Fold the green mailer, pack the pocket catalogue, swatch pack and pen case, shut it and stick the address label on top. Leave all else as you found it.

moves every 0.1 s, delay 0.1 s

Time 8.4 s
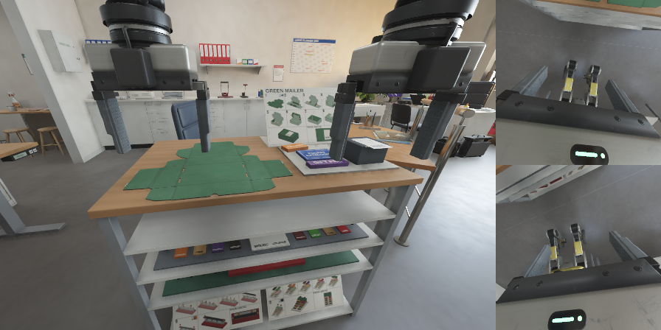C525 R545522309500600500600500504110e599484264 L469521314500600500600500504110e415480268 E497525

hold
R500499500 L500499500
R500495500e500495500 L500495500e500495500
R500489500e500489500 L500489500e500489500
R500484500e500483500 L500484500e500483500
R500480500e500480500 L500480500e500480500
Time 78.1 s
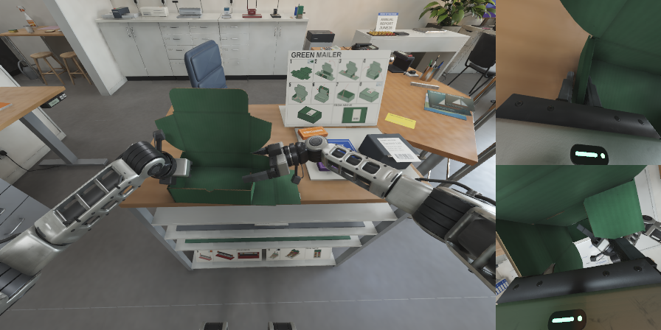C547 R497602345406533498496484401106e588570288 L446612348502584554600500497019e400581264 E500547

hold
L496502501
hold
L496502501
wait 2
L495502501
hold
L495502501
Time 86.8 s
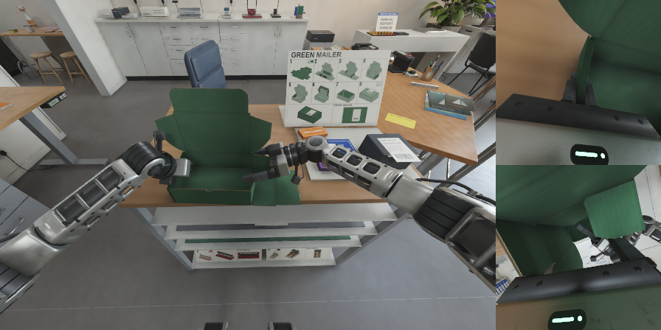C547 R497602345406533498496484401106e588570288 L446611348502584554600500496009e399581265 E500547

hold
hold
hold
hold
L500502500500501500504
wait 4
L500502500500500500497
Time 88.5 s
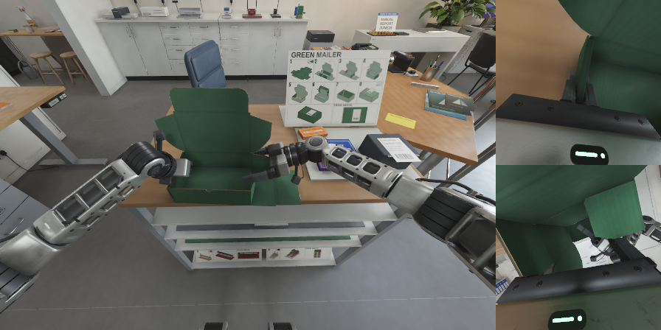C547 R497602345406533498496484401106e588570288 L446612348503584555600500496011e399581264 E500547

L499517500
L499521500
L499523500
L499523500
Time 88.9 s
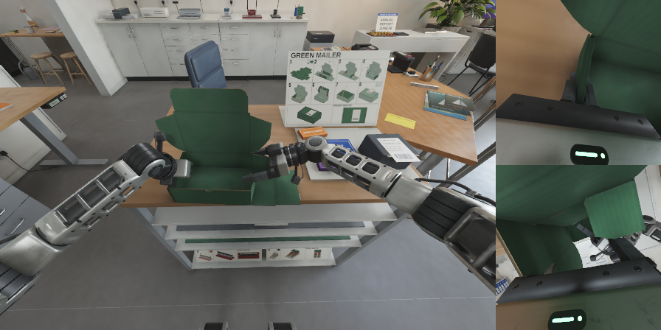C547 R497602346406533498496484401106e588570288 L446613349503584554600500496011e399581265 E500547

L499523500
hold
hold
L499510501
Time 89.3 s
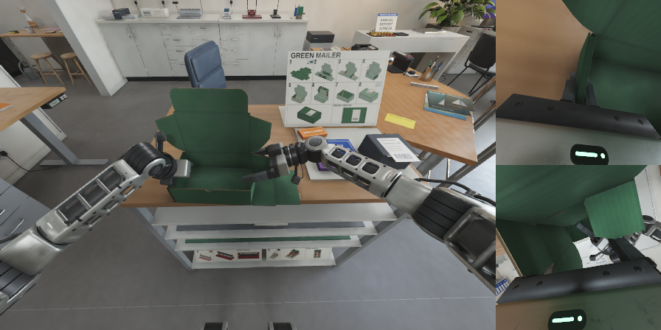C547 R497602346406533498496484401106e588570288 L446613348503585553600500495011e400581265 E500547

L499499501
R501505500 L499497502
R501503501 L500498502504500500503
R501500501500500499503
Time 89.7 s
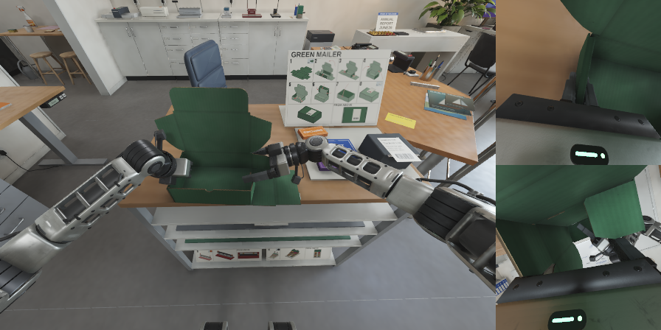C547 R497601345406534498496484401106e588569288 L446612348503585552600500495012e400581265 E500547

R501498501 L499501501502500500495
hold
hold
hold
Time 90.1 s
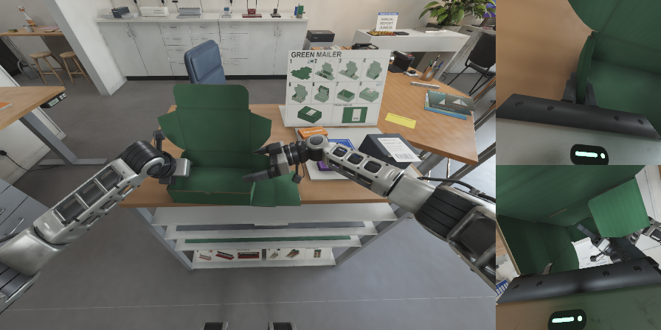C547 R497601345406534498496483401109e589569288 L446611348503584554600500495009e399581264 E500547

L500502500501500500497
hold
R500501501
hold
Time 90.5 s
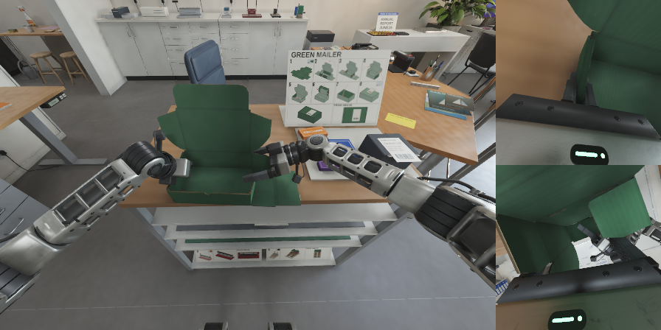C547 R497601345406534498496483401109e589569288 L446611348502584554600500496009e399581264 E500547

hold
hold
L500502500501500500504
hold
L500504500
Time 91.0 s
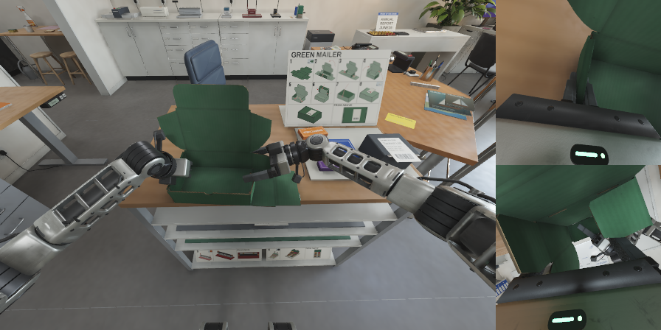C547 R497601346406534498496483401109e588569288 L446611348502584554600500496013e399581264 E500547

L500508500
L499512500
L499515500500500500497
L499519500
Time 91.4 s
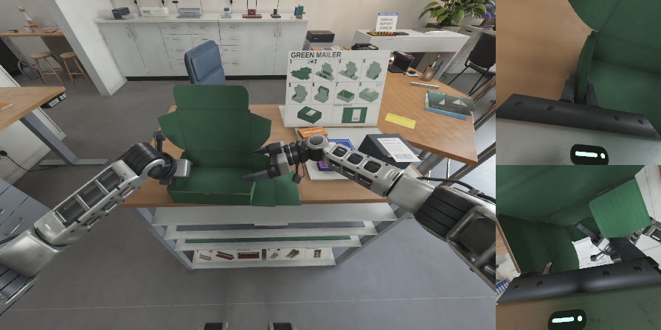C547 R497601346406534498496484401109e588569288 L446612348503584554600500495012e399581264 E500547

L499522500
L499523500
L499523500
hold
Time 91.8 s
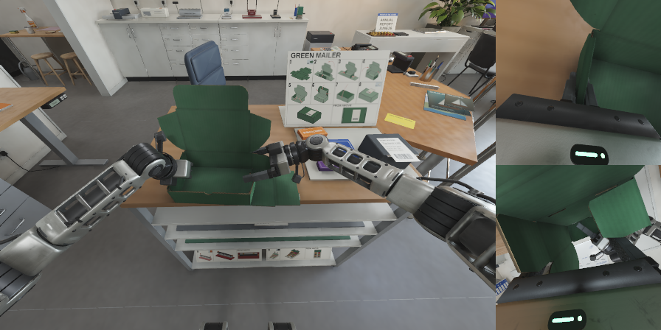C547 R497601346406534498496484401109e588569289 L446613349502584554600500496010e399581265 E500547

hold
hold
hold
hold
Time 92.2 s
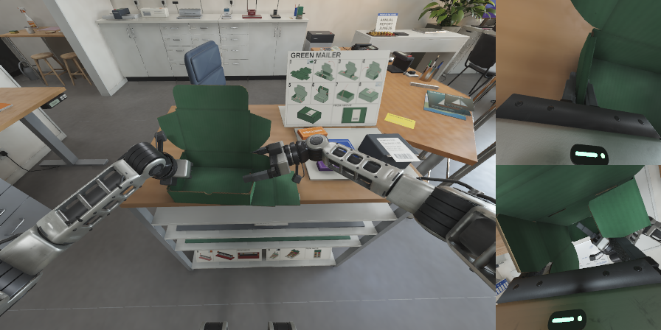C547 R497601346406534498496484401109e588569289 L446613348502585553600500496010e400581265 E500547

hold
hold
hold
hold
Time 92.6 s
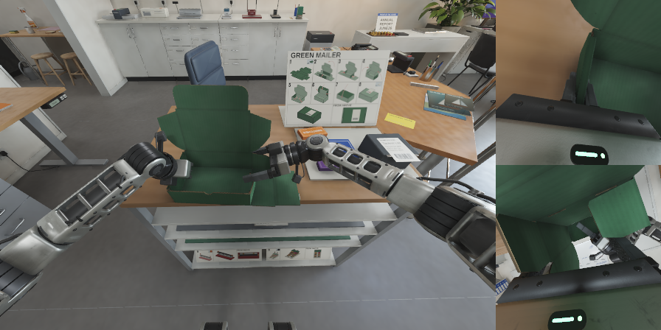C547 R497601346406534498496484401109e588569289 L446613348502585553600500496010e400581265 E500547

hold
R499503501
hold
R499504501
R499505501500500500497
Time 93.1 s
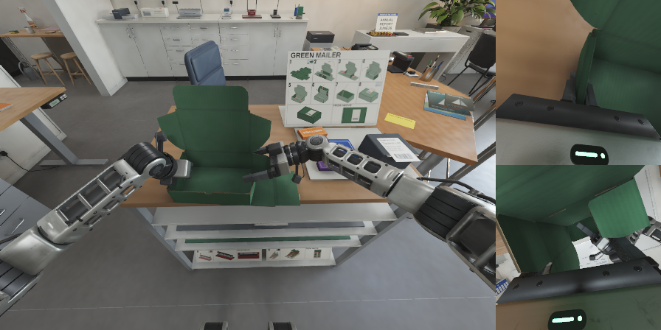C547 R497601346406534498496484401109e588569288 L446613348502585553600500496010e400581265 E500547

R499506500
hold
hold
hold
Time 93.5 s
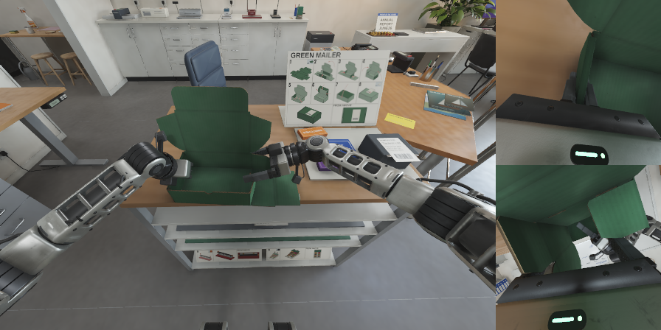C547 R497601346406534498496484401106e588570288 L446613348502585553600500496010e400581265 E500547

hold
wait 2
L499511501
L499502500502500500490
L500500501
